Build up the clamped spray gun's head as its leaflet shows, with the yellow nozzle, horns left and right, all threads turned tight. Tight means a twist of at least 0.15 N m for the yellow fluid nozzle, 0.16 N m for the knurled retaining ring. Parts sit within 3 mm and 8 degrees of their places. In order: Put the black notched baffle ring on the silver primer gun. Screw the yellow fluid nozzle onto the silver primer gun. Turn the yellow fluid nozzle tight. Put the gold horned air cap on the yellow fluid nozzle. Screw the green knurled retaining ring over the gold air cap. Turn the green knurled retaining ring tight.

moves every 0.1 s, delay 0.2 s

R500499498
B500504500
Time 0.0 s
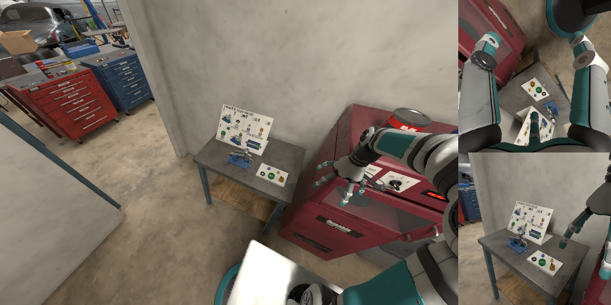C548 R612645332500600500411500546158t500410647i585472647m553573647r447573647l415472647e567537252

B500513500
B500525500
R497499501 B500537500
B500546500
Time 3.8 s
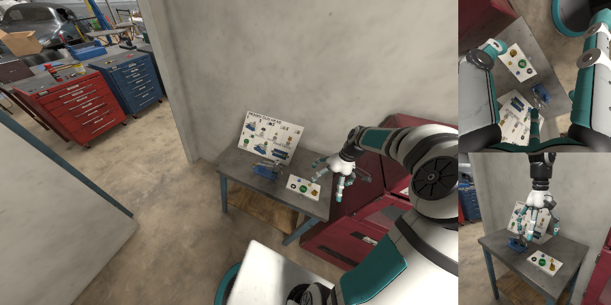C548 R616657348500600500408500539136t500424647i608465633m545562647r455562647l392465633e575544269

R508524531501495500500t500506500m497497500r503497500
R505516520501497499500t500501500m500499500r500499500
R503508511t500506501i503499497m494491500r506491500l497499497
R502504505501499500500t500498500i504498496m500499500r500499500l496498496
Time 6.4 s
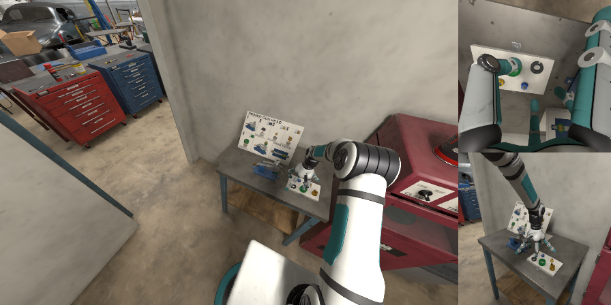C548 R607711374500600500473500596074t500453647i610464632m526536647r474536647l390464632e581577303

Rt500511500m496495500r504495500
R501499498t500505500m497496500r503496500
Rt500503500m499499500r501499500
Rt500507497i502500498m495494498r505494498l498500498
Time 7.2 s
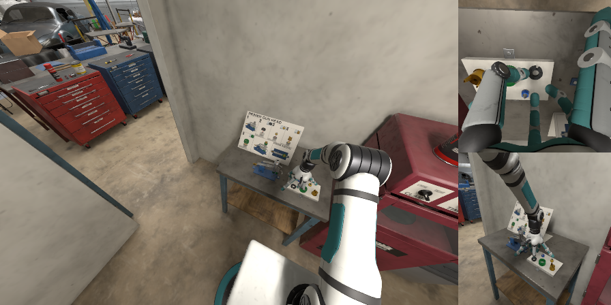C548 R606716374500600500483500599041t500472646i610464632m517523646r483523646l390464632e581581305

R500517499i502499498l496499496
R500517499i505498495r497504502l494497494
R500514499i502499498l496498496
R500509499m501501500
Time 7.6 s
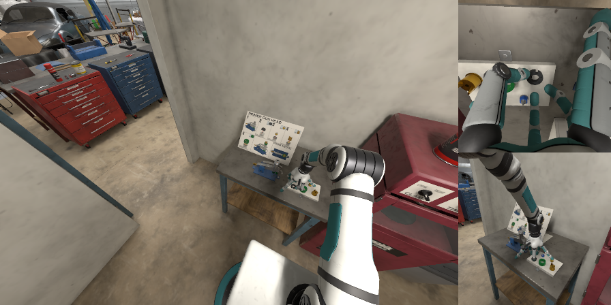C548 R606722374500600499483501599040t500472646i609465633m516522646r483522646l391465633e582585307

R500505498i503499498l496499497
R501502498i504499496
Rl498500498
Rt500502500i503499497m499499500r501499500
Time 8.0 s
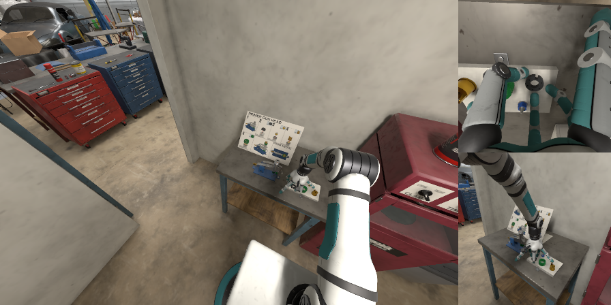C548 R606726375500600500483500599042t500471647i610464632m517523647r483524647l388464630e583589309

R500500499t500505500m497496500r503496500
hold
Rt500505500m497496500r503496500
Rt500505500m497496500r503496500
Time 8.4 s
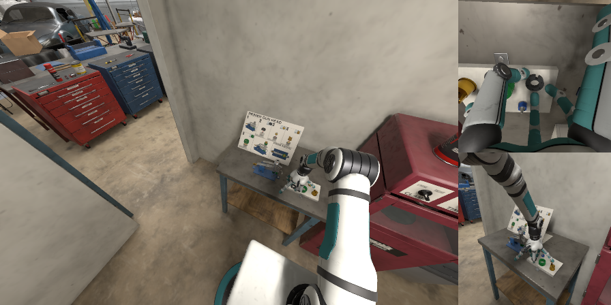C548 R606726375500600500483500599038t500474647i613463629m516522647r484522647l387464629e583589309

Rt500505500m497496500r503496500
Rt500501500m500499500r503496500
Rt500503498i499501501m498498498r502498498l502500502
Ri495502504l505501504
Ri495502505r501499498l506502505
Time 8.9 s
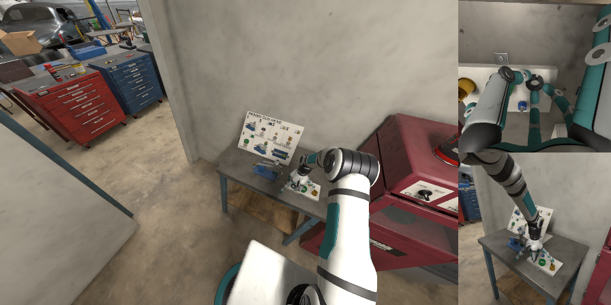C548 R606726375500600500483500599030t500477648i613463629m514519647r487519647l387464629e583589309

Ri495501504
Ri496501504m499498499l504501504
hold
R500499498i497501502r501498499l503501503
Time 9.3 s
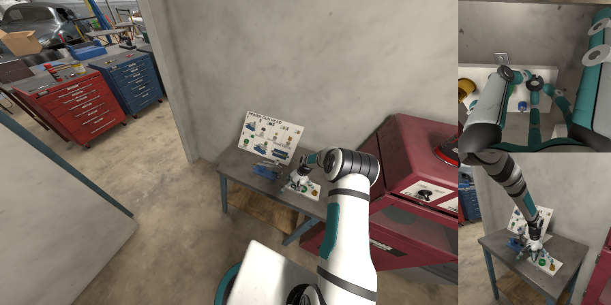C548 R606726375500600500483500599030t500478646i609465633m514519646r487519646l392465633e582589309

R500494498i501500499l501500500
R500486499l498499498
R499472500501499500500i499500500
R497460502501498500500
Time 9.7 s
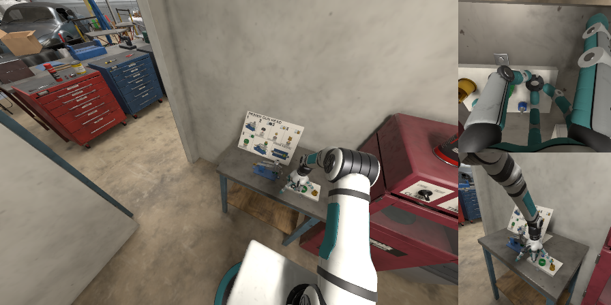C548 R606725374500600500483500599030t500478646i605466636m514519646r486519646l395466636e582588309

R493450505500496500500
R489447509499495501500
R484448513500494501500
R481450516500494500500
